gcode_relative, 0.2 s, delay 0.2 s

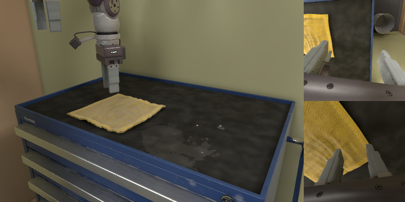R 531 -80 54, 0 0 -100, 24 97 0, 44. L 413 30 227, 0 0 -100, 0 100 0, 94. Camera 167 -679 274, 61 70 -36, 75 -66 -1

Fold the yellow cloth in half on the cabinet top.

T1 G91 G1 X8.4 Y9.4 Z-2.3 A-0.1 B-0.2 C6.3 S30.1
T2 G91 G1 X-0.2 Y0.4 Z0.0
